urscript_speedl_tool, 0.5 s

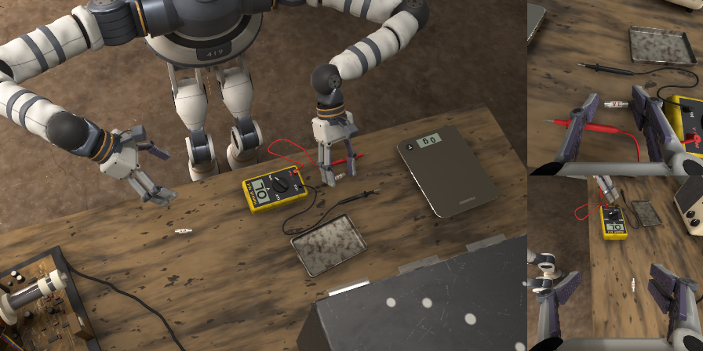R -195 953 476, 67 74 -3, 16 -19 -97, 104. L 194 1062 542, 20 77 -61, -88 -13 -45, 54. Camera 1085, 1 89 45, 100 -1 0

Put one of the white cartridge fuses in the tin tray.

speedl(in_tool([0.000, 0.000, 0.000, 0.00, 0.00, 0.00]), a=5) # right
rq_move(34) # right
speedl(in_tool([0.001, -0.001, 0.000, -0.01, 0.01, 0.01]), a=5) # left
rq_move(255) # left
